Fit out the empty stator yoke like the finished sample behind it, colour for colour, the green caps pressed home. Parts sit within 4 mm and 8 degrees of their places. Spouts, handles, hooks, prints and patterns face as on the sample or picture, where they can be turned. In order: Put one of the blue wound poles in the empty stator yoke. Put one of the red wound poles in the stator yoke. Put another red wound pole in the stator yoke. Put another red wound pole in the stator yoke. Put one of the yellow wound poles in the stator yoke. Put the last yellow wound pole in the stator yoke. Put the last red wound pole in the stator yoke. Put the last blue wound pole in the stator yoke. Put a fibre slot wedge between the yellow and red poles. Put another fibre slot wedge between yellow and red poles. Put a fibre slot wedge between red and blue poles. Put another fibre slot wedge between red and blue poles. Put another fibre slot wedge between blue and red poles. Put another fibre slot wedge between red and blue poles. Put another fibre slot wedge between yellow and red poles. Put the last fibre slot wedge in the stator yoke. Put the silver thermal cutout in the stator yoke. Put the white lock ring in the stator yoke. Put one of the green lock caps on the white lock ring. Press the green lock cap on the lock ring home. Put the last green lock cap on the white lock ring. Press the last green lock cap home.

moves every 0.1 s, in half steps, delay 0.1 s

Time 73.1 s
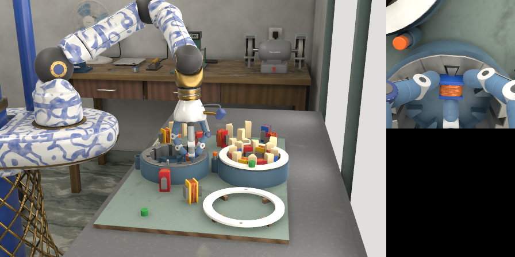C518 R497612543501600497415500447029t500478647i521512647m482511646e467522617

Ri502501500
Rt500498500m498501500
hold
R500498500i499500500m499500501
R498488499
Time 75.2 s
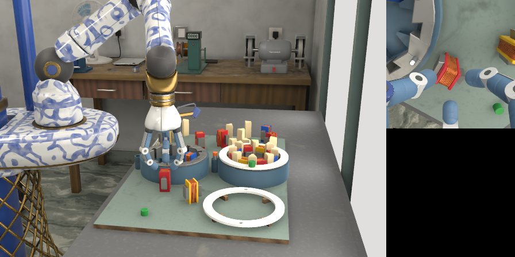C518 R480609519500600500496500400036t500474647i523513647m477513647e465510590

hold
R500502500
R499508502
R497516500
R497520500
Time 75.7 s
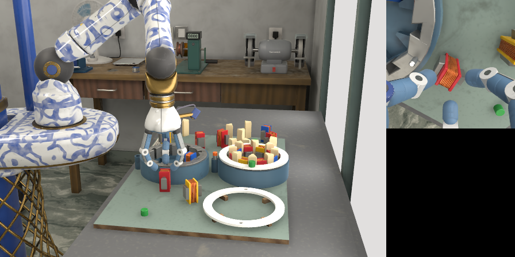C518 R480610519500600500496500400036t500474647i523513647m477513647e465510590

R498522499
R500514500
hold
hold
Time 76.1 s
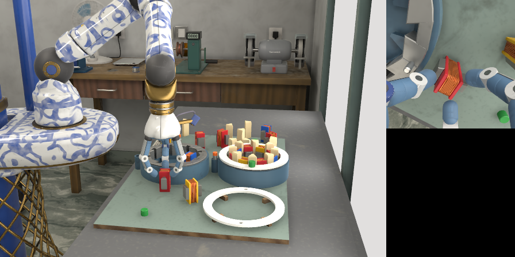C518 R480614519500600500496500400036t500474647i523513647m477513647e466511589

Rt500503500i497498500m503499500
Rt500505500i495497500m505497500
Rt500505500i495497500m505497500
Rt500505500i495497500m505497500
Rt500502499i496498498m503498498
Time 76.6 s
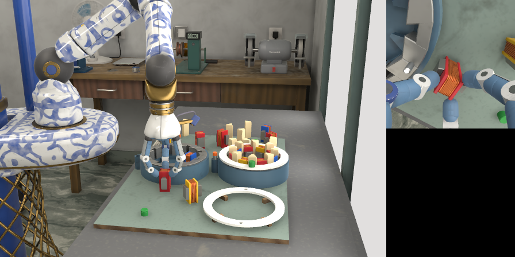C518 R480614519500600500496500400029t500478647i520512647m481511647e466511589

Rt500507497i490494495m509495495
Rt500512494i485491491m515492492
Rt500514494i482490491m518491491
Ri483490491m517491491
hold
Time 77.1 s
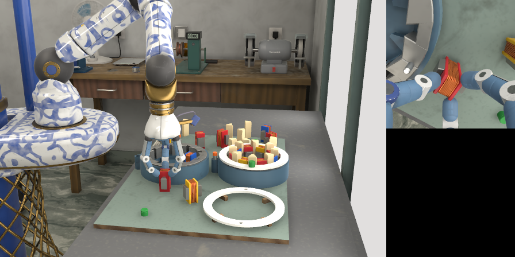C518 R480614519500600500496500400025t500480646i518510647m482510646e467511589

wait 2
R500484500
R499466502e494490513
R501442506
R504424511500496500500
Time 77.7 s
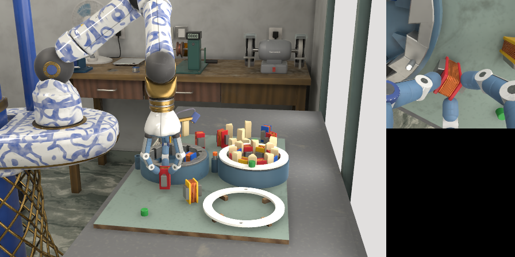C518 R480612519500600500496500400025t500480646i518510647m482510646e466510590

R511414522500490500500
R517416537502486501500
R526444554502478501500
R530478565502474501500e476486545
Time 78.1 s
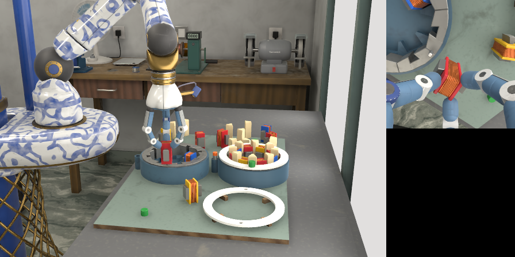C518 R482594523500600500502500400025t500480646i518510647m482510646e459502596

R528512561500476500500e490500538
R522534552500480500500e500508526
R513540531503488500500e507510511
R504532511503494500500
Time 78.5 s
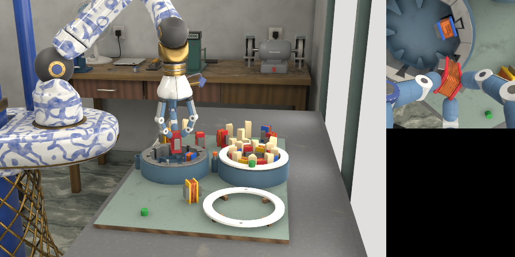C518 R487595535500600500519500402025t500480646i518510647m482510646e456501604

R502516501
R500504500
hold
hold
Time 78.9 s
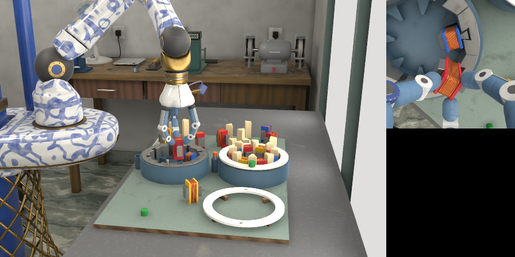C518 R488600537500600501522501402025t500480646i518510647m482510646e457503604

hold
R498502499
R498506499502502501500
R500510500
R500510500
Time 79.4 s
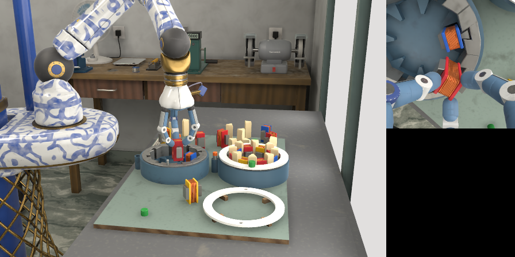C518 R488601537499600502521502402025t500480646i518510647m482510646e458503604

R500510500i482491491
R500508500
R500508500
R498510499
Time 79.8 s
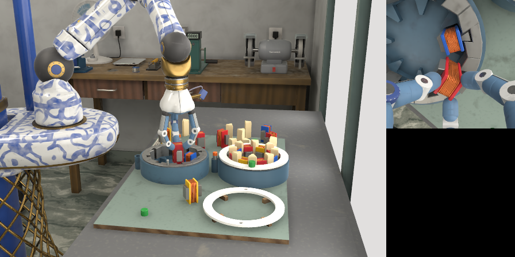C518 R488603537500600502521502402025t500480646i518511647m482510646e459504603

R498510499
R500510500
R500510500
R500510500
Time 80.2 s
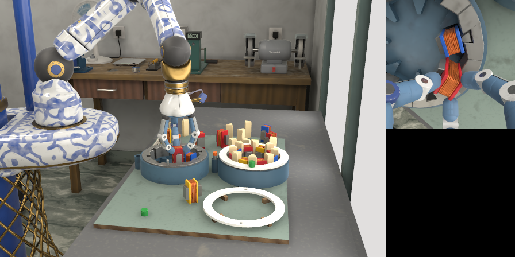C518 R488606537499600502521502402025t500480646i518511647m482510646e460505603

R500510500
R500510500
R500508500
R500508500
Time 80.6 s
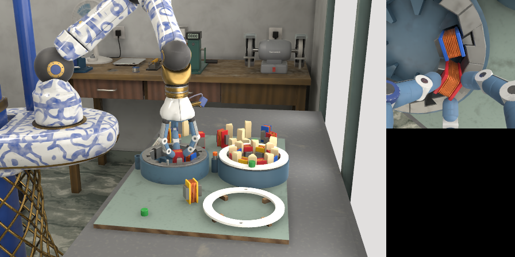C518 R488608537500600502521502402025t500480646i518511647m482510646e461506602

R499510502
R499510502
R498510499
R498506499
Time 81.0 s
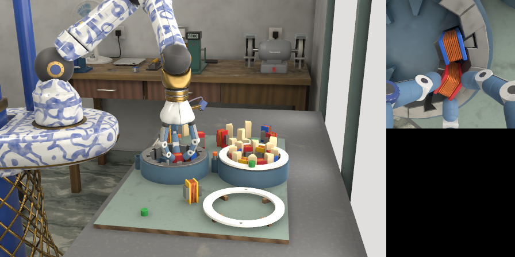C518 R488611537500600502521502402025t500480646i518511647m482510646e462507602

R500502500
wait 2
Rt500512494i484491491m516493492
R500500500t500506498i492496497m508496497
Rt500499500i500500501m500500501
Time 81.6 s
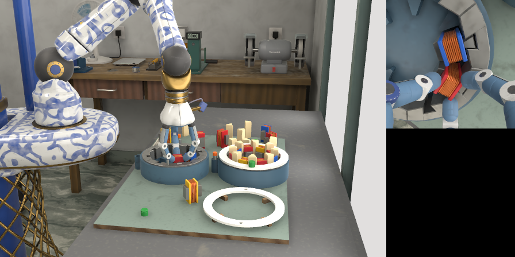C518 R488612537500600502521502402025t500480646i518511647m482510646e462507601

Ri501501500m499500500
Rt500499499i501501499m498501499
Rt500499500i501501499
Rt500497500i502501499m496502500
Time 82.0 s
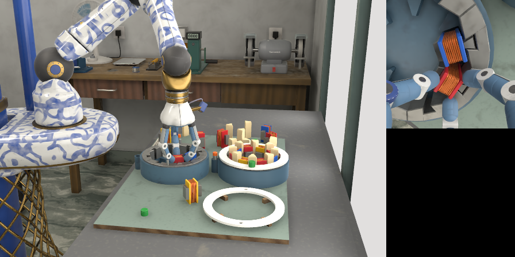C518 R488612537499600501521502402029t500478647i520512648m481510647e462507602

Rt500497500i502501500m495503501
Rm495504501
Rm495504501
Rm495504501
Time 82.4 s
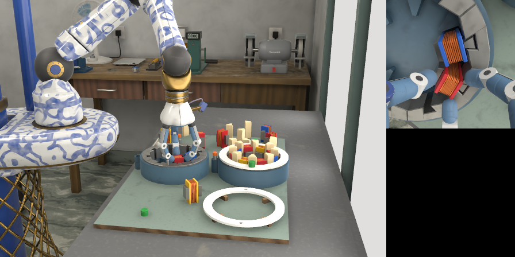C518 R488612537500600502521502402034t500475647i522513647m480511645e462507601

R498492499m495504502
R500476500m494505502
R510466516500496500500e485488521
R523462542500490500500m501500500e480488538
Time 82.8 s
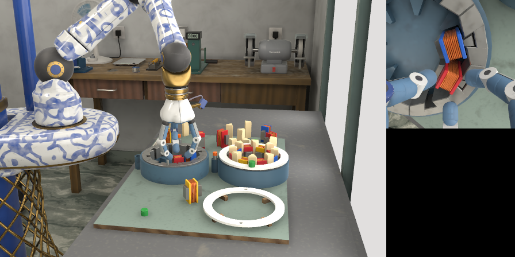C518 R488608537500600501521502402038t500474647i522513647m475514647e461506602

R539470570500484500500m503498500
R551482593500478500500
R557494605500474500500
R560498610500474500500e482508557
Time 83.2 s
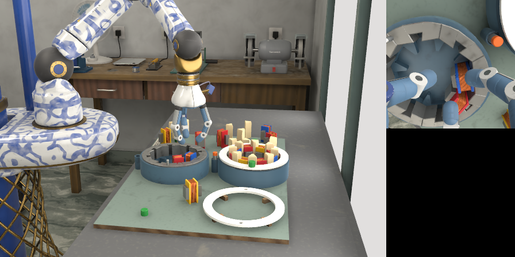C518 R497603553499600501534501406036t500475647i522513647m477513647e456504611

R560500610500474500500e486514553
R560502610500474500500e488516547
R558502609501474498500t500499500e492518542
R560504607501474498500
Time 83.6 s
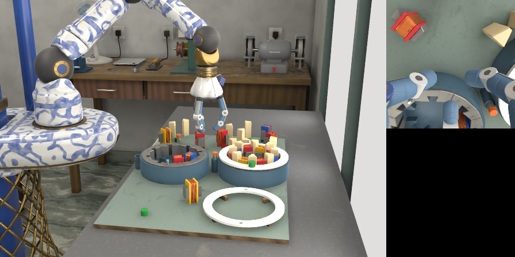C518 R510603576499600500551500414036t500474647i522513647m477513647e453507622

R554510598501478498500
R544520582501480498500
R530526558501486498500
R519526531501492498500
